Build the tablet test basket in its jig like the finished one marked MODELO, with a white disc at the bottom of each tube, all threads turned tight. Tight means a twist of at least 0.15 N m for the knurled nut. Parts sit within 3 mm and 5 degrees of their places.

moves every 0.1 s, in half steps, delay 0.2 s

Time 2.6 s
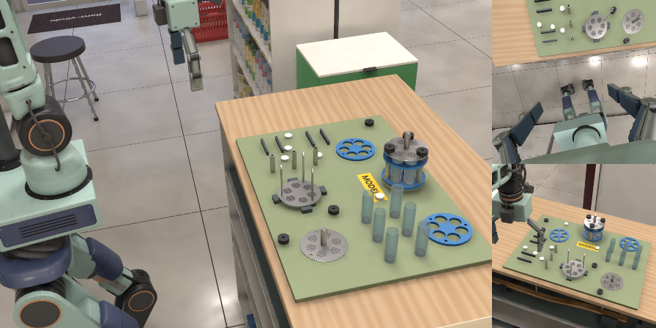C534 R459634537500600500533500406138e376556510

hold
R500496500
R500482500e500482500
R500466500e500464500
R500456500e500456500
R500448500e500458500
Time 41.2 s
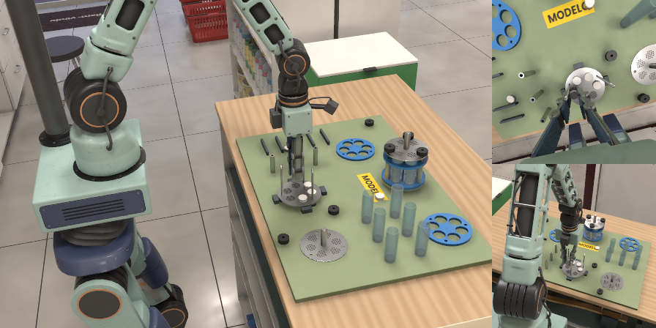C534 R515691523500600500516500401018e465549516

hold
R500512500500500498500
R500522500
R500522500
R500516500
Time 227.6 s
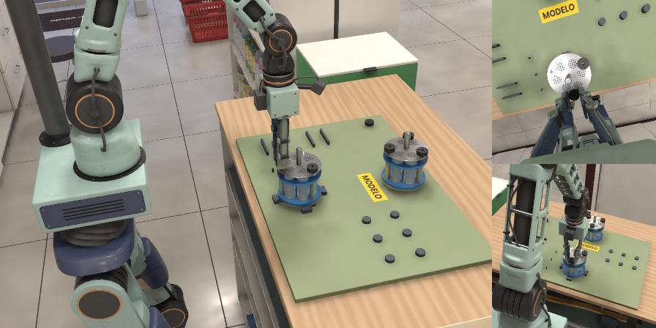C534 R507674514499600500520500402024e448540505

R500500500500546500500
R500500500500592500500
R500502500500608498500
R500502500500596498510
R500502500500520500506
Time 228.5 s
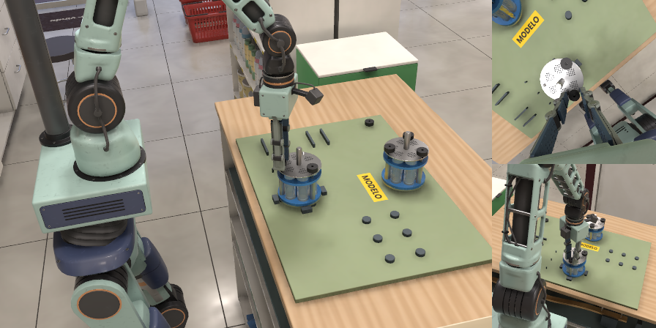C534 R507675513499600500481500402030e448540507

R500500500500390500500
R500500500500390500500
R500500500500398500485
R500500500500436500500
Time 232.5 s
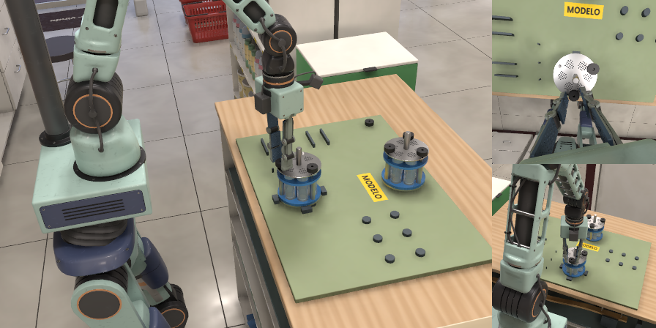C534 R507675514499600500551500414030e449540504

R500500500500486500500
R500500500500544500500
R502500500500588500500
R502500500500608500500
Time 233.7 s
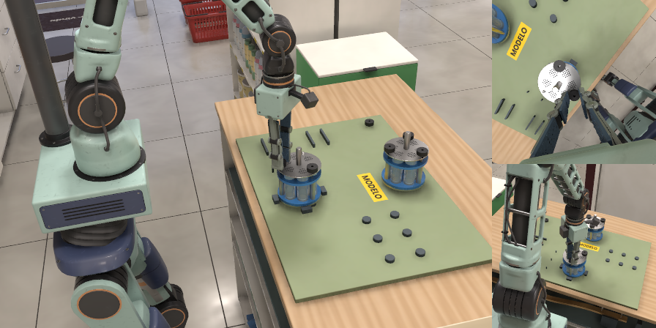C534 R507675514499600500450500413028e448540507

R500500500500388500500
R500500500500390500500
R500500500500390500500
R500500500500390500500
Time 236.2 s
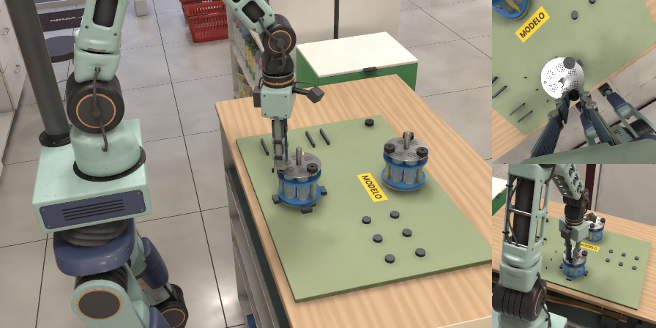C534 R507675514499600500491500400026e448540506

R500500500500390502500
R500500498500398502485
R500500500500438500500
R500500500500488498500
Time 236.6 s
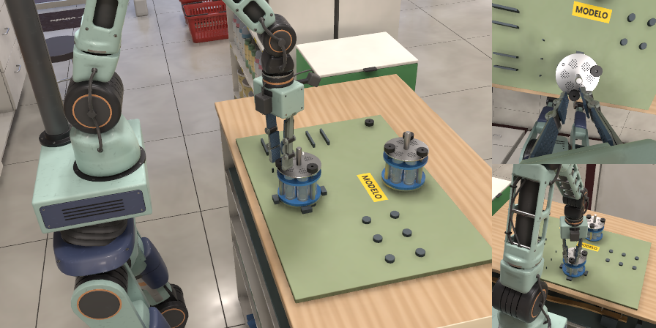C534 R507675514499600499569500427029e449540503

R500500500500544500500
R500500500500588500500
R500500500500606500500
R500500500500610500500
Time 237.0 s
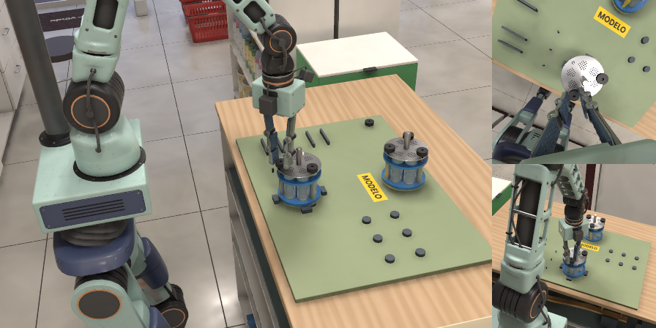C534 R507675514499600500577500436024e449540502

R500500500500608500500
R498500500500610500500
R498500500500610500500
R498500502500596500510
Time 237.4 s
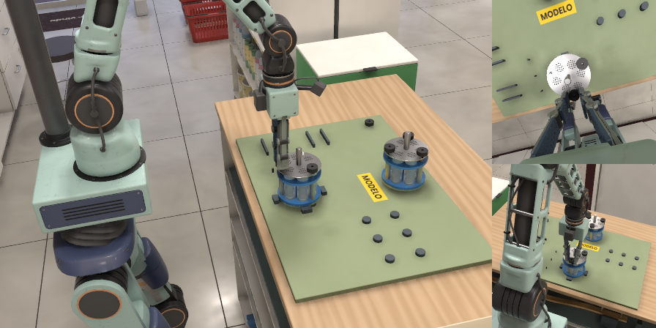C534 R507675514499600500507500400024e449540505

R500500502500518500506
R500500500500434500500
R500500498500396500500
R500500498500390500500
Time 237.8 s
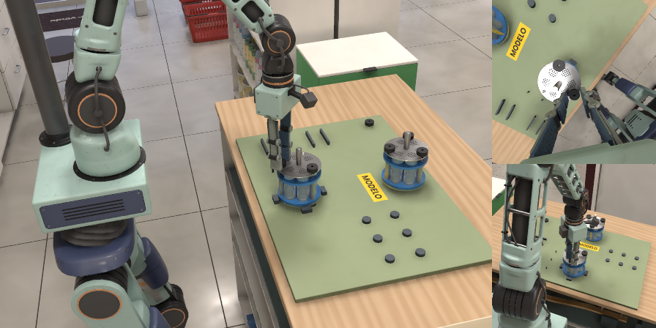C534 R507675514499600500450500413030e448540507

R500500500500390500500
R500500500500390500500
R500500500500388500500
R500498500500398500485
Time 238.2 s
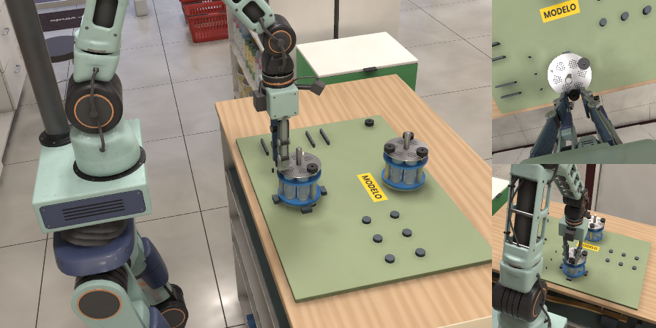C534 R507675514499600500532500405030e449540504

R500500500500438500500
R502500500500486500500
R500500500500544500500
R500500500500590500500
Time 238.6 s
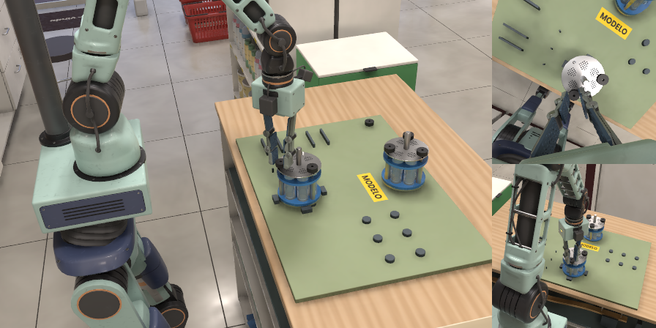C534 R507675514500600500585500448024e449540502

R500500500500606500500
R500502500500610500500
R500502500500610500500
R500502500500612500500
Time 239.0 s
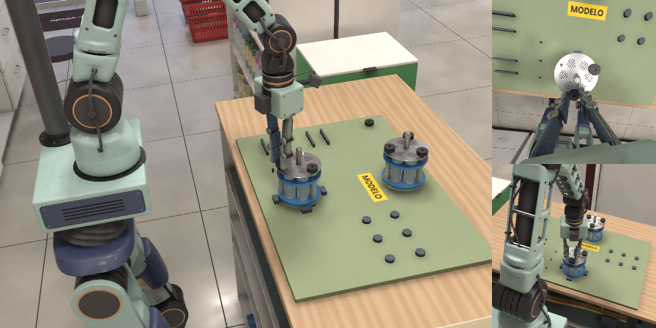C534 R507675514499600500555500417023e449540504

R500502502500608500500
R500502502500594500510
R500502502500518500506
R500500500500436500500
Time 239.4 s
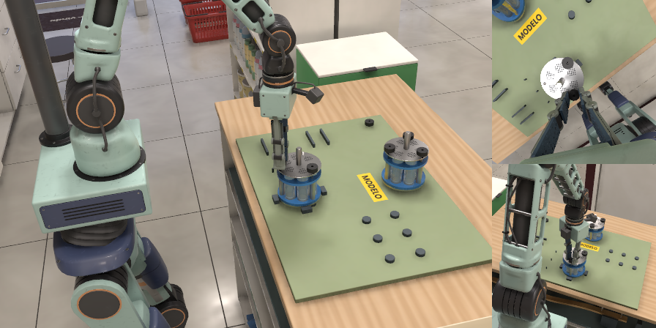C534 R507675513499600500476500403023e448540506

R500500498500396500500
R500500498500388500500
R500500500500390500500
R500498500500390500500
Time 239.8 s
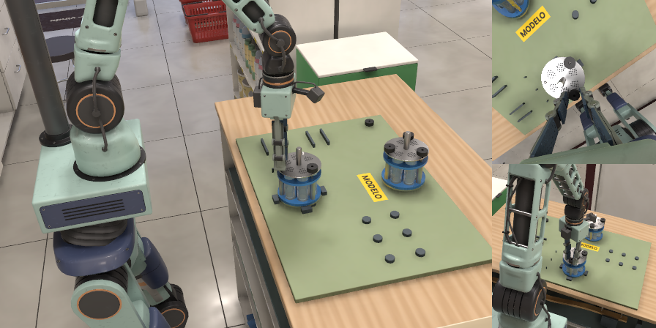C534 R507675514499600500481500402029e448540506

R500498500500390500500
R500500500500398500486
R500500500500436500500
R500500500500486500500
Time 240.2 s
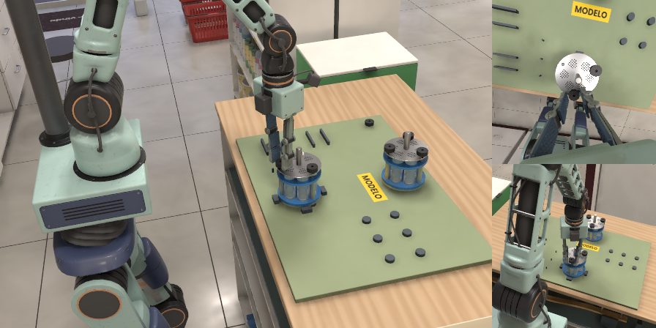C534 R507675514499600500560500420029e449540503

R500500500500544500500
R500500500500588500500
R500500500500606500500
R500500500500610500490
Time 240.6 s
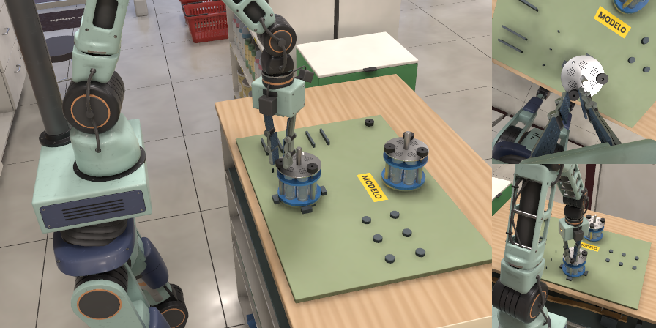C534 R507675514499600500578500437022e449540502

R500500500500610500500
R500500500500610500500
R500500500500610500500
R500502502500594500510
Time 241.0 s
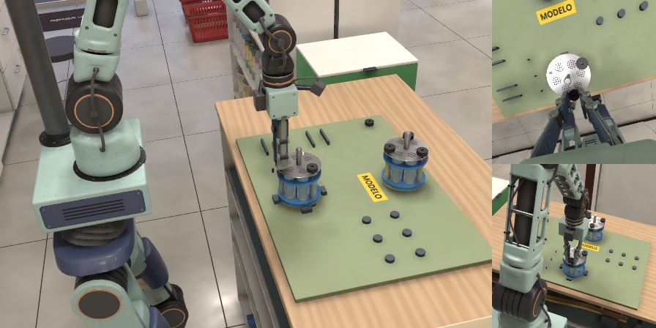C534 R507675514499600500517500402022e448540505

R500500502500516500508
R500500502500434500500
R500500498500398500500
R500500498500390500500
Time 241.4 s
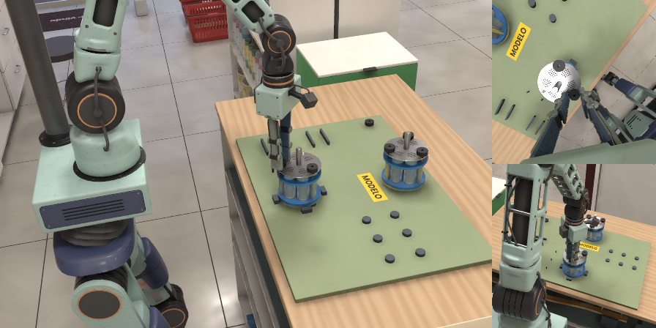C534 R507675514499600500455500411030e448540507

R500500500500388500500
R500500500500390500500
R500500500500390500500
R500500500500398500500
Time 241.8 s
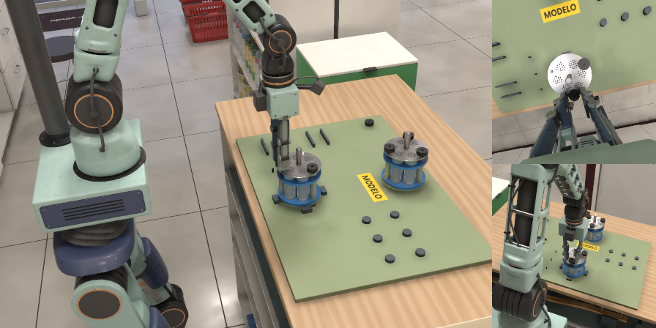C534 R507675514499600500522500403030e449540504

R500500500500434500500
hold
hold
R500500500500500500500
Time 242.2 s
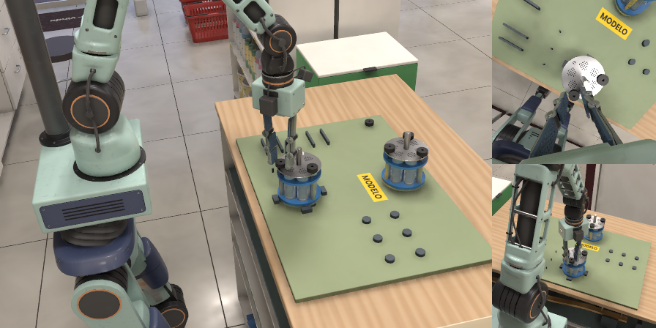C534 R507675514500600500586500448030e449540502

hold
R500500500500500500485
R500500500500502500500
R500500500500510500500
R500500500500548500500
R500500500500588500500
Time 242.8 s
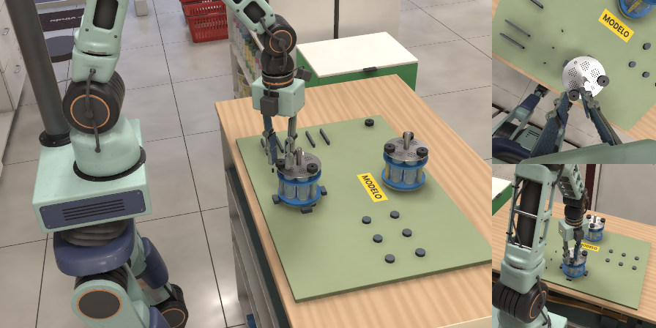C534 R507675514500600500586500449025e449540502

R500500500500604500500
R500500500500608500500
R500500500500608500490
R500500500500610500500
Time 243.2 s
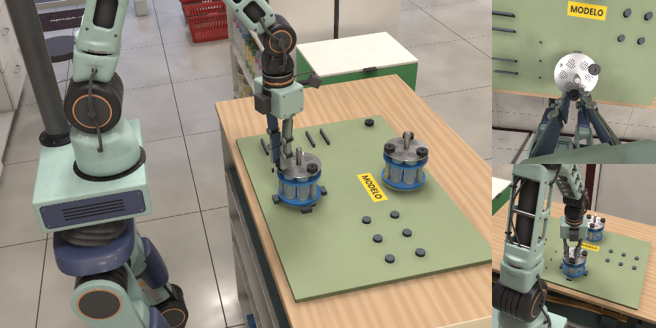C534 R507675514499600500546500411022e449540503

R498500500500610500500
R498500500500596500510
R498500500500518500508
R500500502500434500500
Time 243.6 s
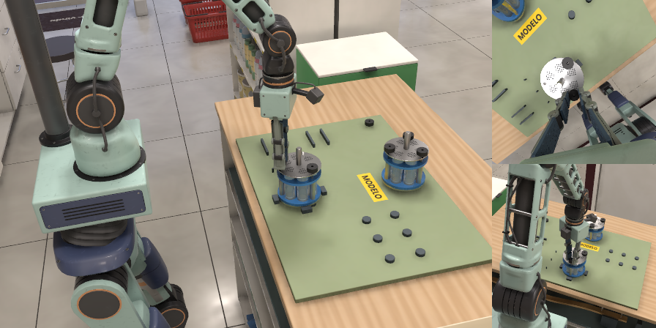C534 R507675513499600500467500406022e448540506

R502500500500396500500
R502500498500390500500
R500500500500390500500
R500500500500390500500
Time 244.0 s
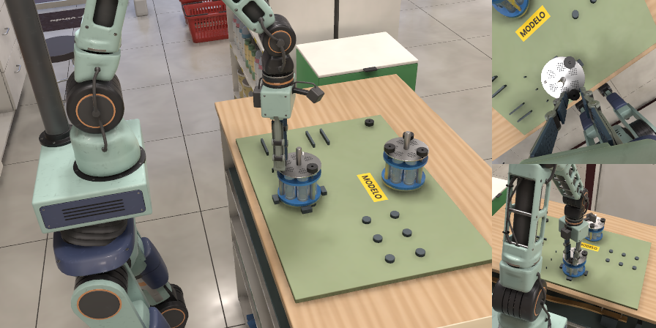C534 R507675514499600500492500400030e449540505

R500500500500388500500
R500498500500398500485
R500498500500436500500
R500500500500486500500
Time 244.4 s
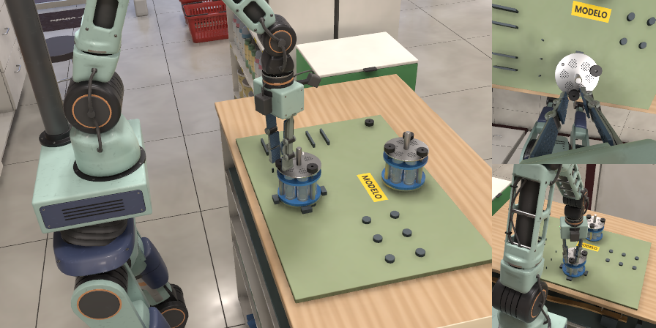C534 R507675514500600499568500427030e449540502

R500500500500544500500
R500502500500588500500
R500502500500606500500
R500502500500610500490
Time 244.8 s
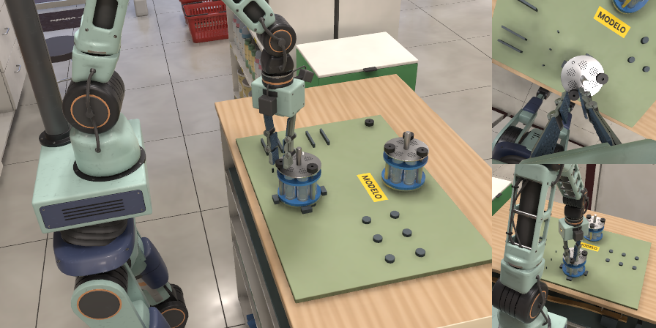C534 R507675514500600499582500443023e449540502

R500502500500610500500
R500502500500610500500
R500502500500608500500
R500502500500594500510
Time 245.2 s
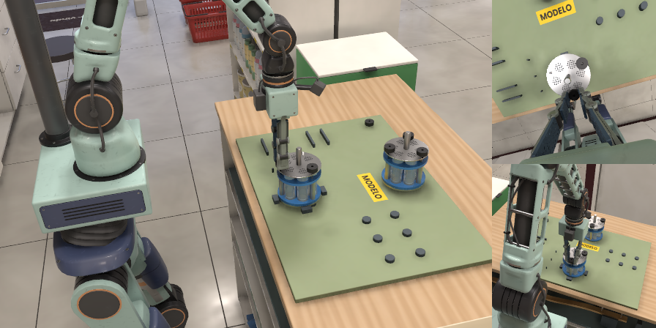C534 R507675514499600500506500400023e448540505

R500502500500518500507
R500500502500436500500
R500500500500396500500
R500500498500388500500
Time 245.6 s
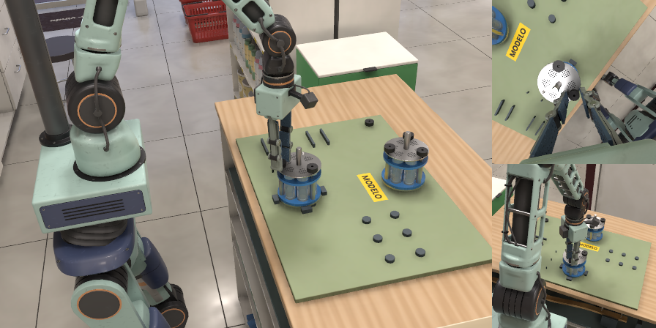C534 R507675514499600500455499411030e448540507

R500500500500390500500
R500498500500392500500
R500500500500390500500
R500500500500398500485
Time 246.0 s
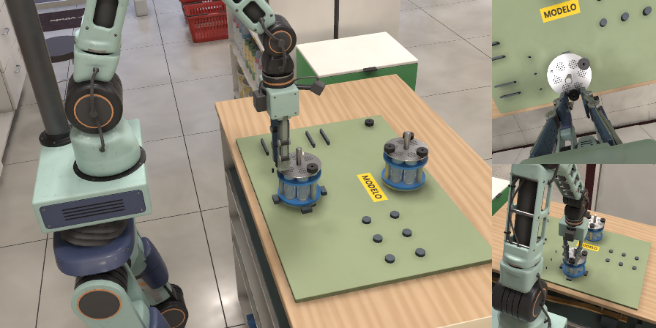C534 R507675514499600499533500406030e449540504

R500500500500436500500
R500500500500486500500
R500500500500544500500
R500500500500588500500
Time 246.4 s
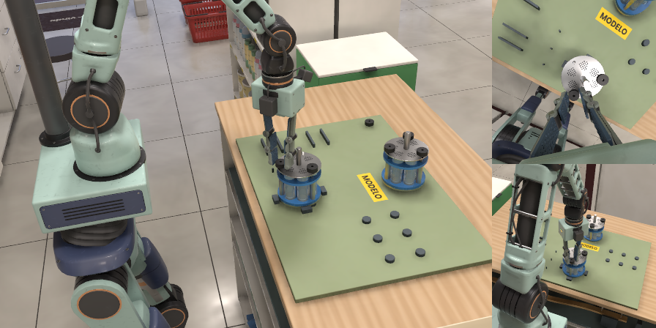C534 R507675514500600499585500448024e449540501

R500500500500608500500
R500500500500610500500
R500500500500610500500
R500500500500610500500
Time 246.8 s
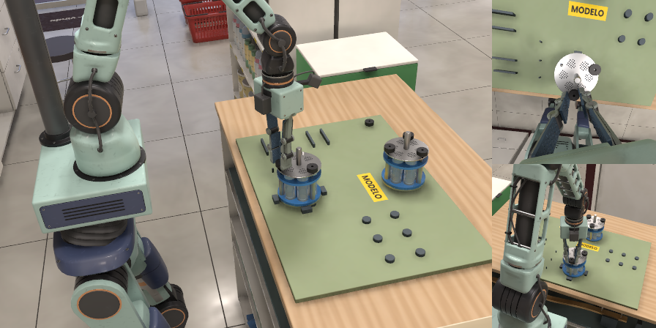C534 R507675514500600499556500417024e449540503

R500500500500610500500
R500500500500596500510
R500500500500518500506
R498500500500434500500
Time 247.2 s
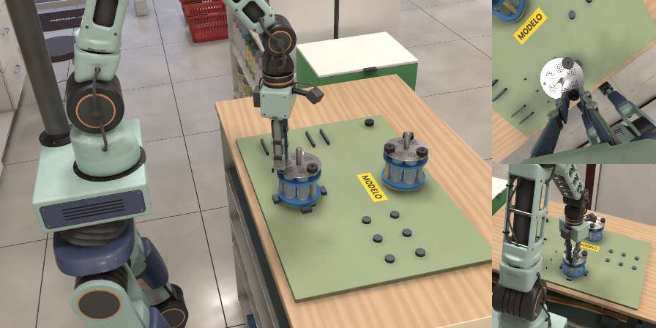C534 R507675513499600500477499403023e448540506

R500500500500396500500
R500500500500388500500
R500500500500390500500
R500500500500390500500
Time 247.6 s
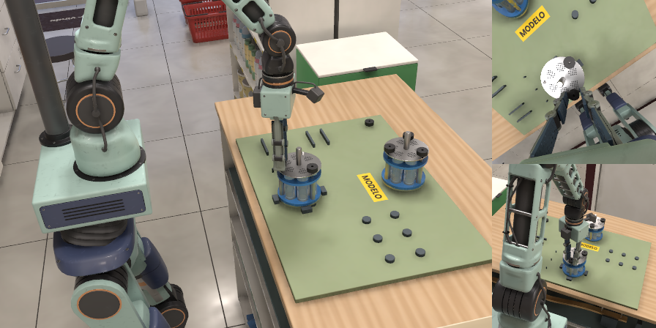C534 R507675514499600499492499400030e449540505

R500500500500390500500
R500500500500398502485
R500500500500436502500
R500500500500486500500
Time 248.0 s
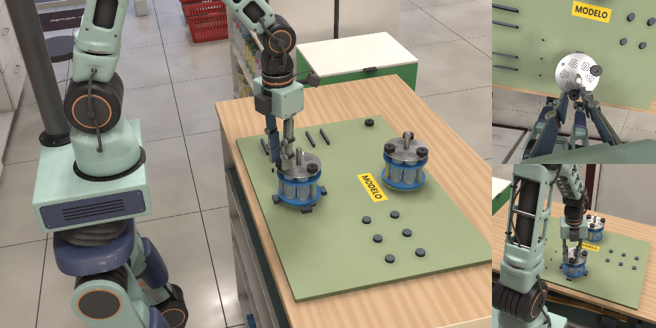C534 R507675514500600499568500427030e449540502

R500500500500544500500
R500500500500588500500
R500500500500608500500
R500500500500612500500
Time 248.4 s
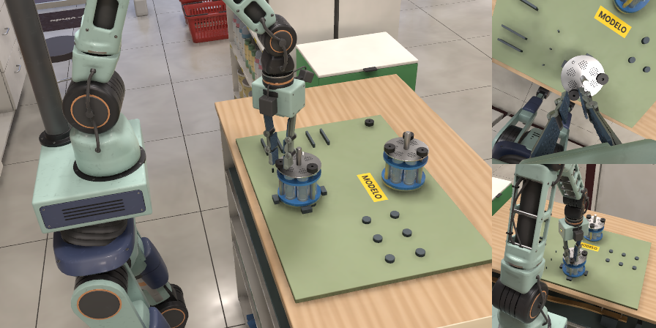C534 R507675514499600499583500444024e449540502

R500500500500610500500
R500500500500610500500
R500500500500608500500
R500500500500594500510
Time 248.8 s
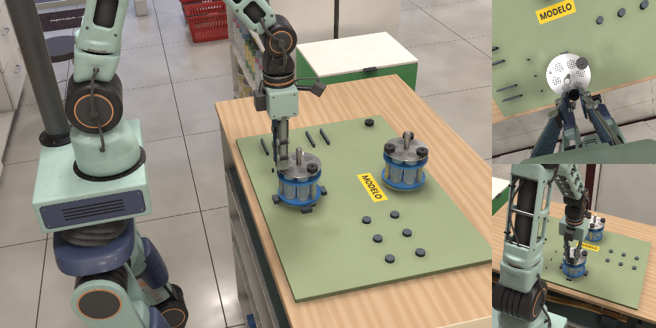C534 R507675513499600500517500401024e449540505

R500500500500518500506
R500500502498436500500
R500500500500398500500
R500500500500388500500
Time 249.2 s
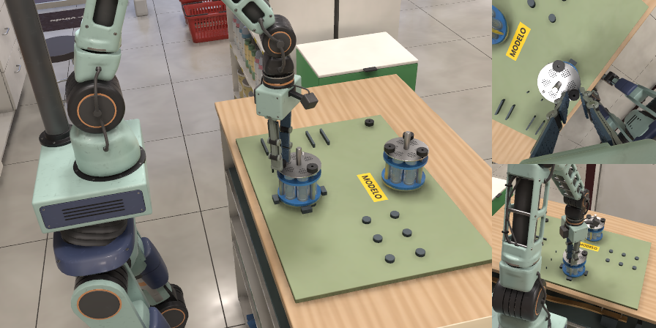C534 R507675514499600500455500411030e448540507

R500500500500388500500
R500500500500390500500
R500500500500390500500
R500500500500398500500
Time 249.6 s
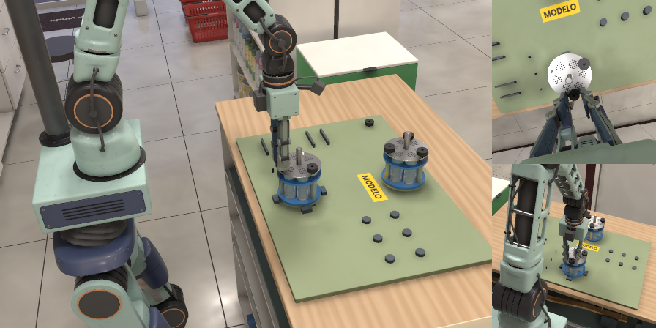C534 R507675514499600499533500406030e449540504

R500500500500436500500
R500500500500478500500
hold
hold
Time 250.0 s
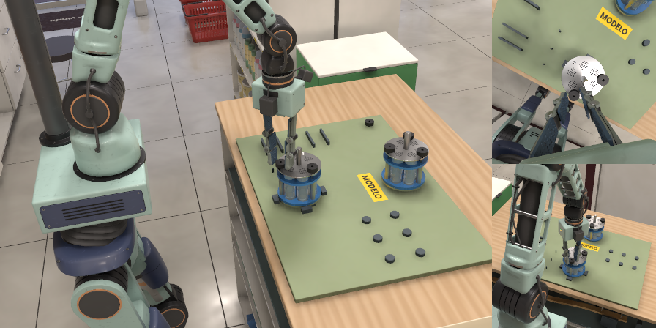C534 R507675514500600499585500448030e449540501

R500500500500502500485
R500500500500510500500
R500500500500548500500
R500500500500588500500
R500500500500604500500
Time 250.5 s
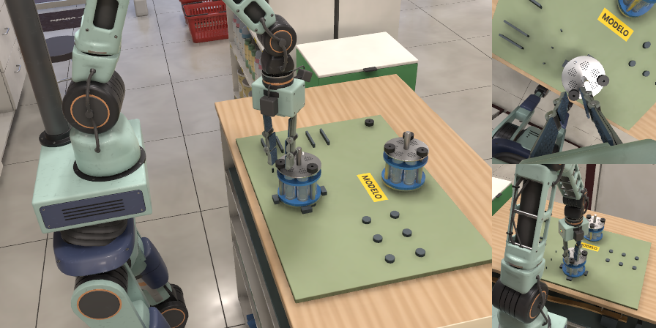C534 R507675514500600499585500447030e449540502

R500500500500608500500
R500500500500610500500
R500500500500608500500
R500500500500610500500
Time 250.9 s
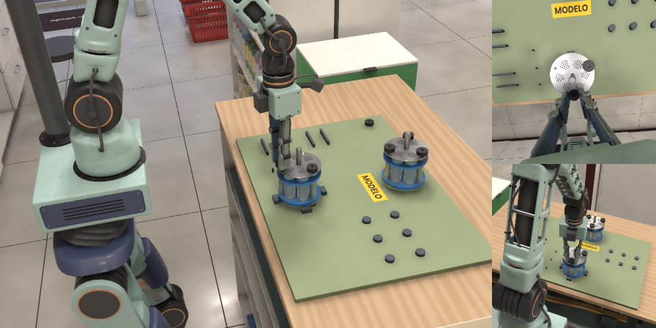C534 R507675514499600499537500407023e449540504

R500500500500596500510
R500500500500518500507
R500500500500434500500
R500500500500396500500
